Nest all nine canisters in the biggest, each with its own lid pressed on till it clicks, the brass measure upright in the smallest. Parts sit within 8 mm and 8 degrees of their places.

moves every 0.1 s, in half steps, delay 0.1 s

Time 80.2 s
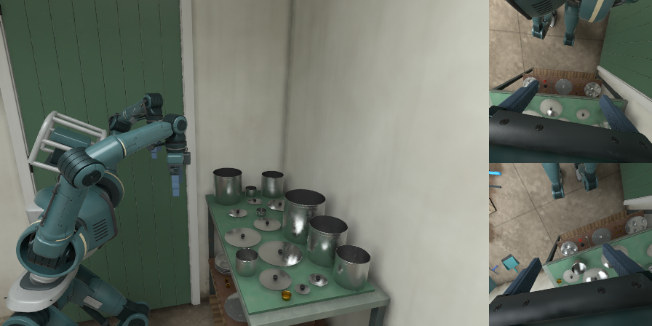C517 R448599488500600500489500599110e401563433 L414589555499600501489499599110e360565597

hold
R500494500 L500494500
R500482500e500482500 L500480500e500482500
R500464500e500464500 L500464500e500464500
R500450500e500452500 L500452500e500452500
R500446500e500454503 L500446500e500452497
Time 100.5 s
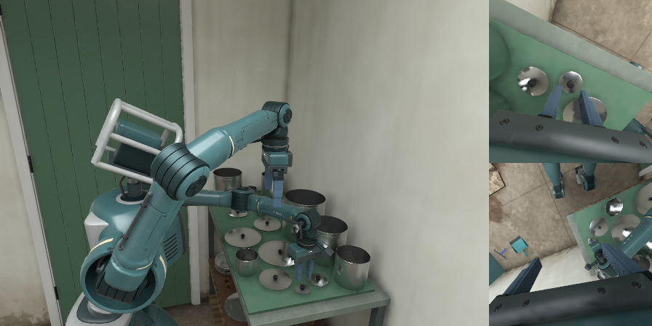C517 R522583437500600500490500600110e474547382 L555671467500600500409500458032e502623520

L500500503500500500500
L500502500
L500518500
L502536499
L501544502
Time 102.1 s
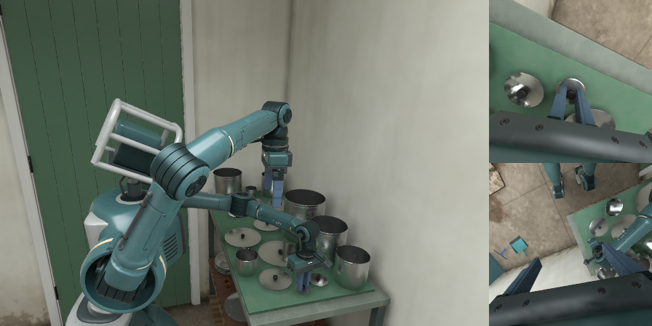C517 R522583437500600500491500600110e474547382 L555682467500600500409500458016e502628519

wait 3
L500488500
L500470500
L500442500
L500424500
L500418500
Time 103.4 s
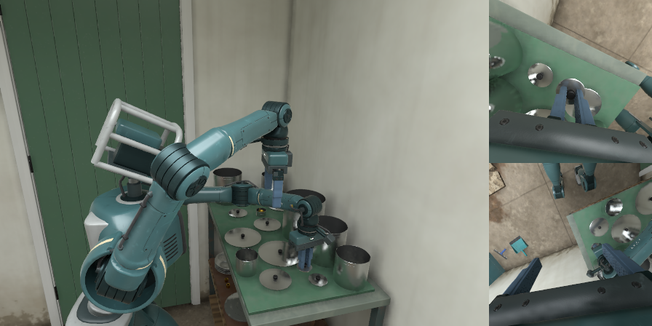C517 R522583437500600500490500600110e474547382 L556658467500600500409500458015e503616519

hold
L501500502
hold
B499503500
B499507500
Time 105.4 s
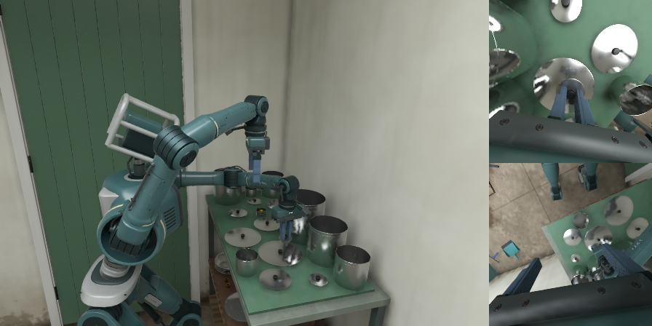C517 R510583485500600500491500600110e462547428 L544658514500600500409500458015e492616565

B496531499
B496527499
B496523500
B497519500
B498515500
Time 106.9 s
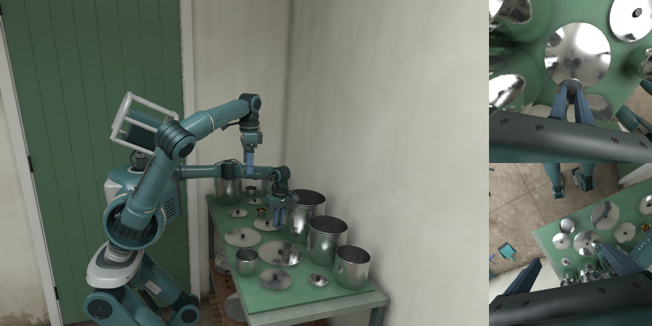C517 R507583498500600500491500600110e458547444 L539653537501600500409501459015e487614587

L480484609e470482594
L480490611
L478498613
L480506611
L479510614
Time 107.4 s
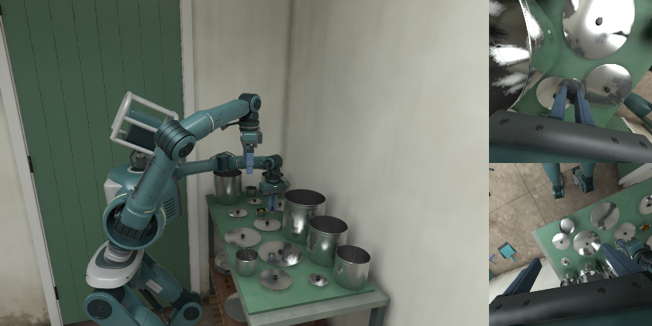C517 R507583498500600500491500600110e458547444 L535652563500600500409500458015e478613610

L480514611
L481518610500498500500
L481524610
L481534606
L481544603
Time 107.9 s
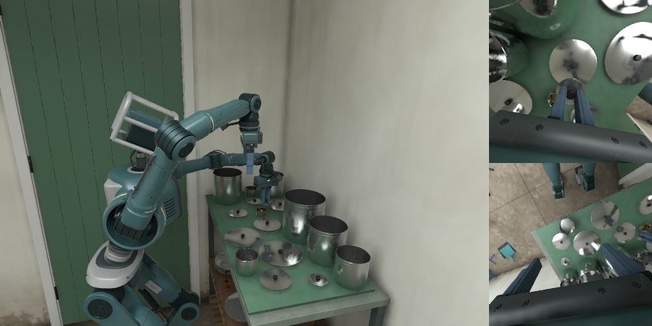C517 R507583498500600500491500600110e458547444 L529659594500600500409500458015e464616627

L485556588
L489562570
L493556542
L497542520
L500522503
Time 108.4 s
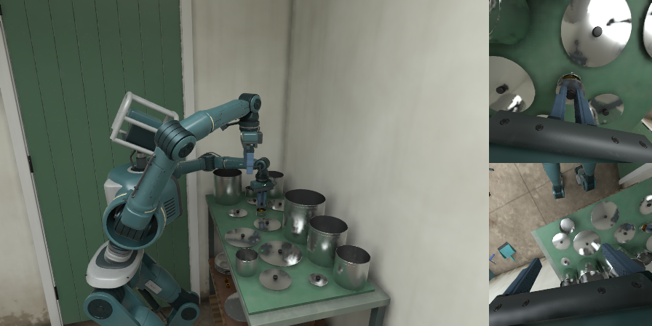C517 R507583498500600500491500600110e458547444 L527671607500600500409500458015e457621633

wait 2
L500500500
hold
L502506499
L502512499
L502516499
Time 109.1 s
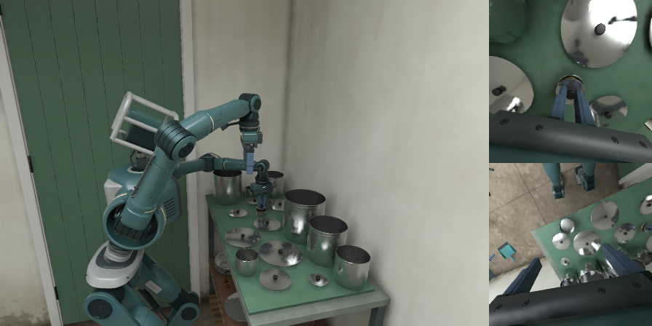C517 R507583498500600500491500600110e458547444 L528673607500600500409500458015e457622632

L502516499
L500518497
L500520500
L500526500
L500534500
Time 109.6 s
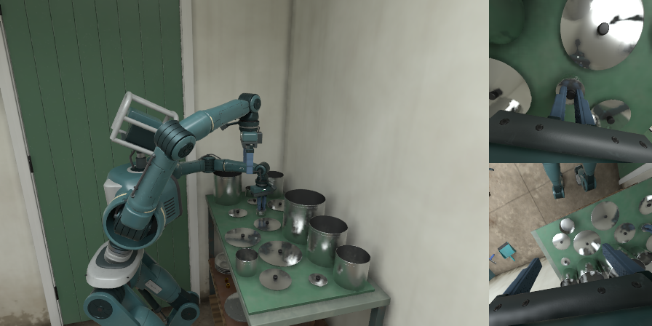C517 R506583498500600500491500600110e458547444 L528676607501600500409501458015e457623632

L500538500501500502500
L499542498
hold
L498544501
hold
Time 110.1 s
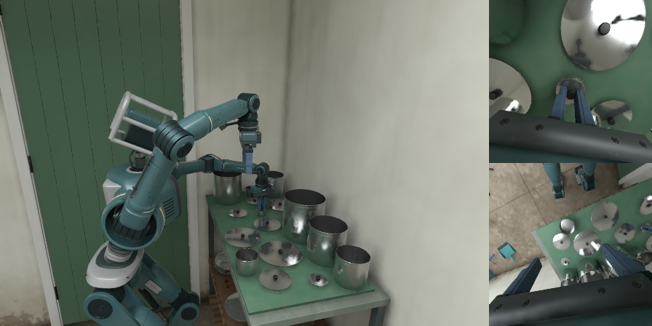C517 R506583498501600500491500600110e458547444 L528676607501600500409501458016e457623632

hold
L497524500
L498502501
L495478511500496503500
L492452526498492501500
L488436551499484498500
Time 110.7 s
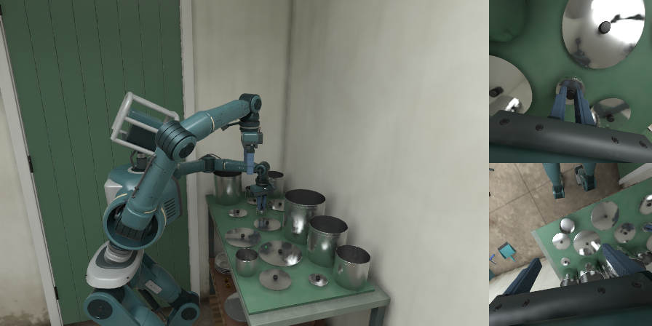C517 R507583498500600500491500600110e458547444 L527670610500600500411500454016e456621633

L485440575500476500500
L482452590500472500500
L480462594500470500500
L479468600500468500500
L478474603500468500500
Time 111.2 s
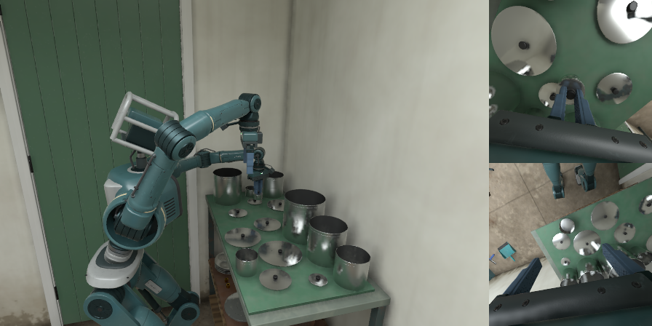C517 R507583498500600500491500600110e458547444 L523660632500600500424500435016e449616638

L480482601500468500500
L479486604500466500500
L479492604500468500500
L478498603500468500500
L480510591502472499500
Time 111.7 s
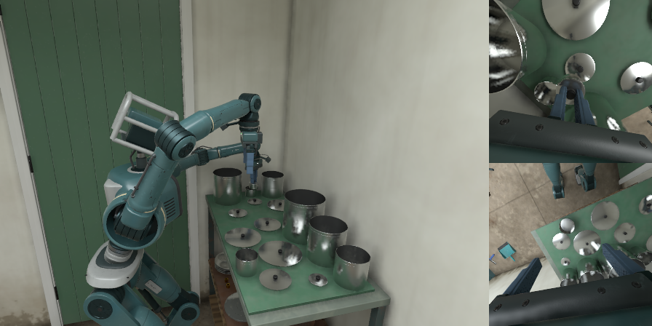C517 R507583498500600500491500600110e458547444 L517657661500600499449499414016e446614639

L485520578503476500500
L490526551501484502500
L498526524500492500500
L500518507
hold
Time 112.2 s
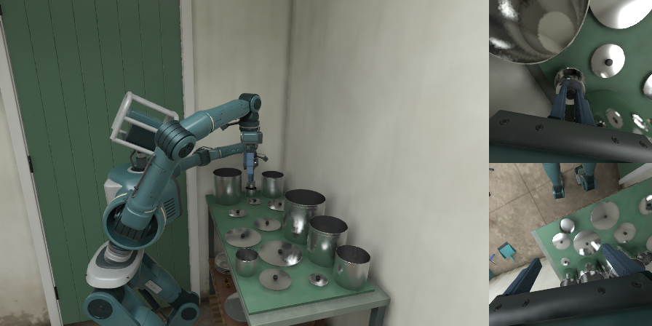C517 R507583498500600500491500600110e458547444 L516662670500600500458500409016e448615638

hold
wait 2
L499512498
L499528498
L500546500
L500556500
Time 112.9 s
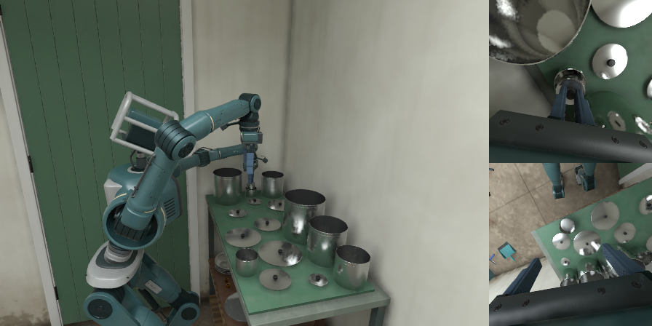C517 R507583498500600500491500600110e458547444 L515667670500600500458500409016e447617639

L500548500
L500532500502498499510
L500514500502498499506
L500504500500500500500
hold
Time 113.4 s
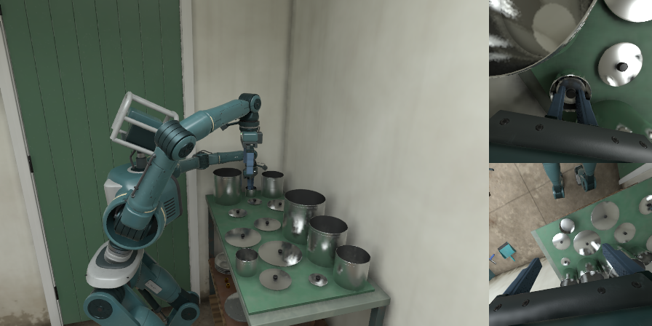C517 R507583498500600500491500600110e458547444 L515674670500600500458500409022e447620639

hold
hold
L500484500
L500464497500500500511
L502438493500504500500
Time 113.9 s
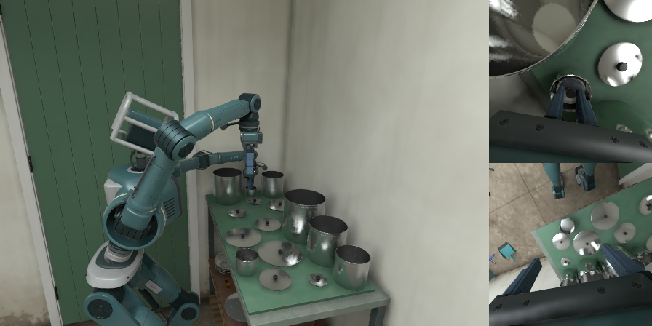C517 R507583498500600500491500600110e458547444 L515671670500600500458500409026e447619639

L505420486500508500500e503466500
L510410470501514502500e509460496
L516408454502520503500
L524414438502530503500
L527424431502534503500
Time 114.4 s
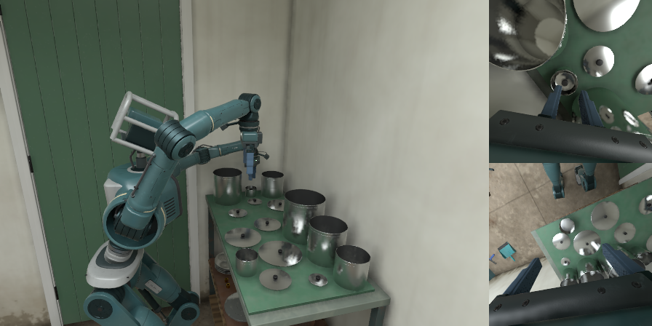C517 R507583498500600500491500600110e458547444 L518651663499600501448501415033e449610637

L529434424504536505500
L529444422504538505500
L533452419504540505500
L531460420502538503500
L531466423502536503500e526468474
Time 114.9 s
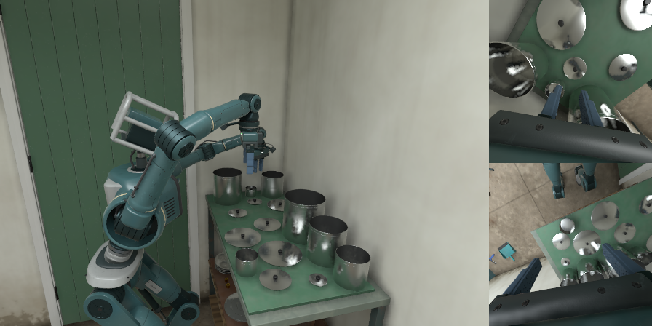C517 R507583498500600500491500600110e458547444 L527635641497600505420500440033e458604632

L527472428504534502500e522460476
L522478445504526502500e515464479
L515488462501518502500e511476485
L507496482500508500500e505490494
Le502498499
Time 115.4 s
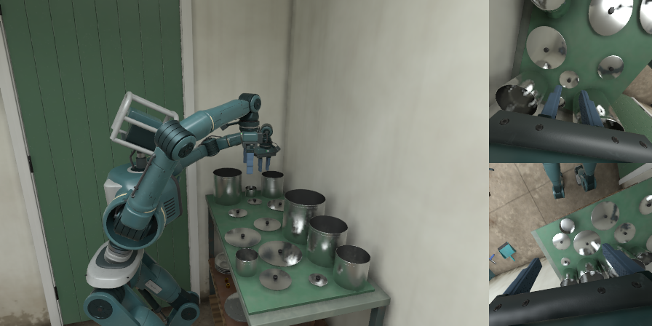C517 R507583498500600500491500600110e458547444 L531630628496600508409500458033e461597627

hold
hold
B500499499
B501496490
B503491473
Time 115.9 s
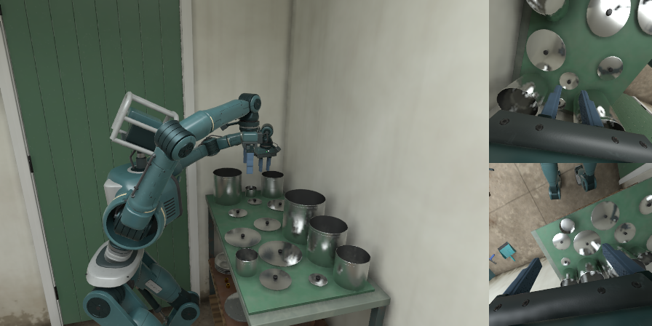C517 R507583497500600499492501600110e458547443 L532630627497600508409500458033e462597626

B504485454
B505480442
B505478437
B505479440
B504484451
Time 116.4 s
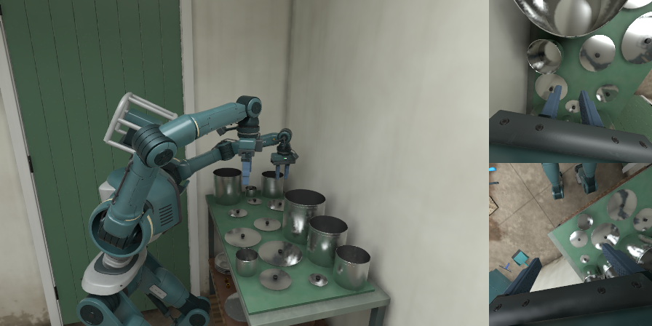C517 R505583468500600500512500599110e446547424 L555630590498600509403500477033e486597603

L500500503 B503489467
B502495484
B502496486
B505492473
L500500497500502500500 B508486454
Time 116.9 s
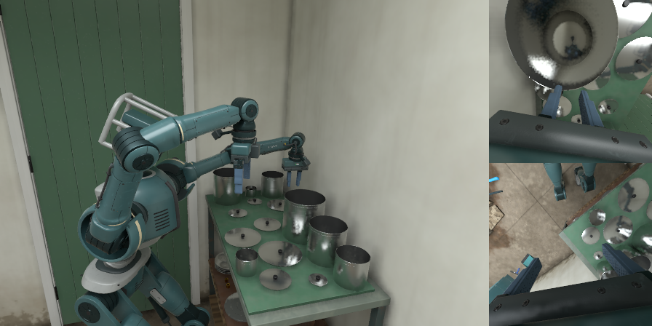C517 R502583453500600499523501597110e440547417 L565630569499600508401500487033e496597591

B510482441
B511480437
B510481441
B508485453
B505491470
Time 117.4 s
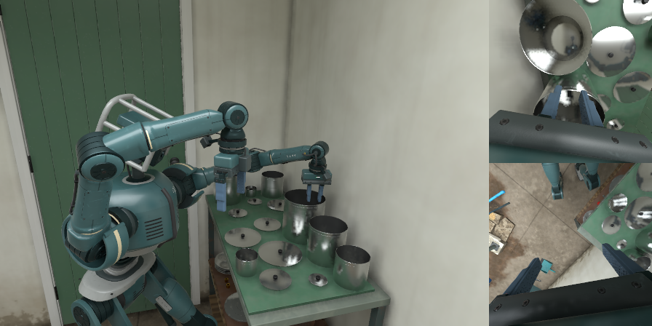C517 R493583424500600500541500591110e425547402 L578630525501600509400500508033e516597561

hold
hold
hold
hold
hold
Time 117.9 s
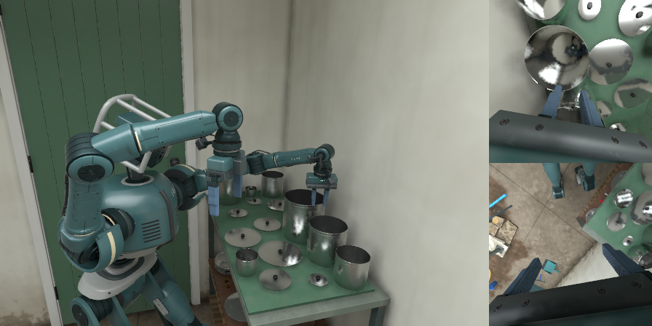C517 R493583424500600500542500591110e424547400 L579630524501600509400500509033e517597558

hold
L500500500
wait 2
L491504484500508500500
L481512467503516500500
L472524444504526499500
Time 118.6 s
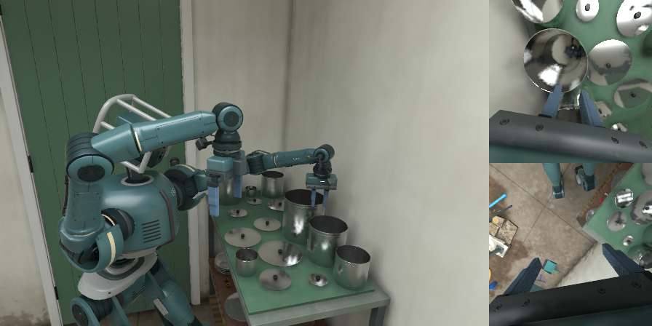C517 R493583423500600500542500591110e424547400 L576632520502599510401500516033e517598558

L468536429504534499500
L470546418504538499500
L478552415506538498500
L486558413505538496500
L494564413503538498500
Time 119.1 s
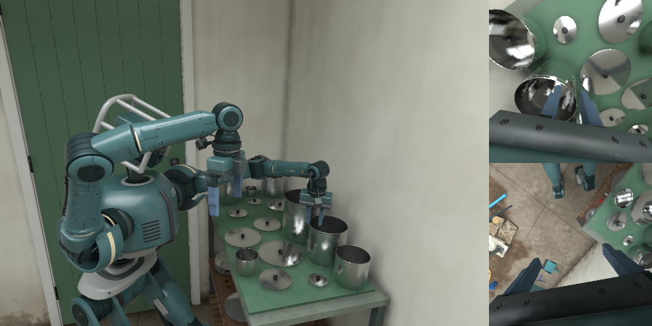C517 R493583423500600500542500591110e424547400 L570643500507599513411500545033e520602551

L502570417503538498500
L509578421503536498500
L513584433503528498500
L513586446503522498500
L508574467502514499500
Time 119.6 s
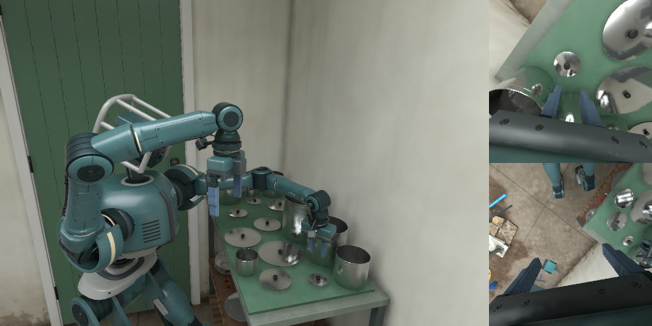C517 R493583423500600499542500591110e424547400 L572666481512598513428499570033e523610537

L504552485499508498500
L502528496
hold
hold
hold
L503518500
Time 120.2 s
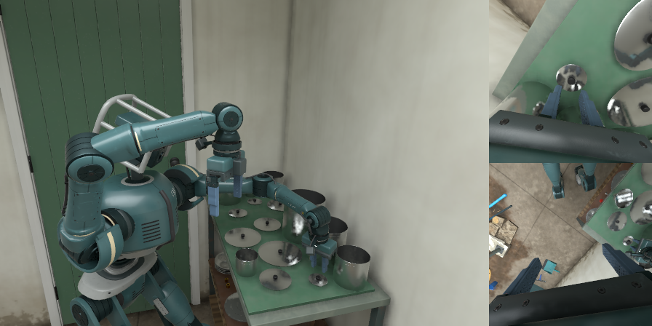C517 R493583423500600500542500591110e424547400 L572671480513598513430500571033e523613536

L504536499
L503546500
L502538499
L500532500
L500524500
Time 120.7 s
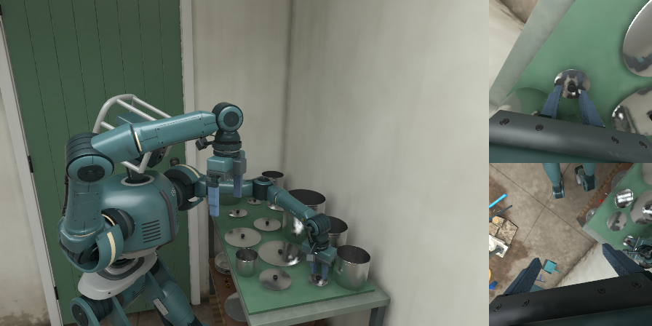C517 R493583423500600500542500591110e424547400 L572679480513598513430500571033e523618535

L500516500
hold
hold
L500504500500500500468
hold
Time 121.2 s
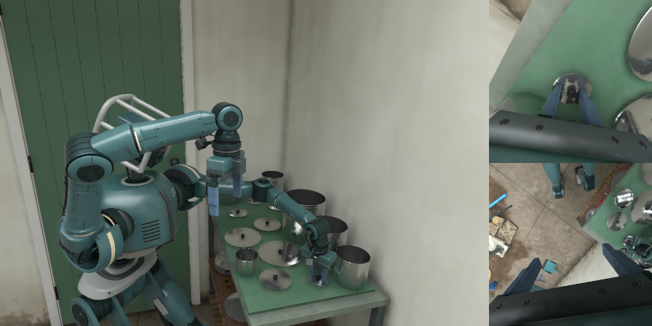C517 R493583423500600500542500591110e424547400 L572681480513598513430500571031e523618535

hold
hold
hold
hold
L500482503
L500458503
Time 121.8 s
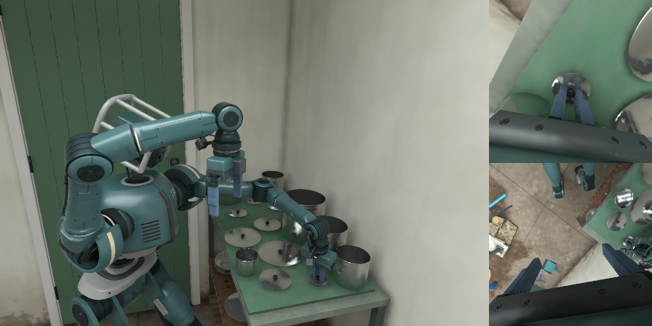C517 R493583423500600500542500591110e424547400 L572679480513598513430500571015e523618535

L500422503500498500500
L498402504500496500500
L498390514500494500500
L499392526501490502500
L499394540501484502500
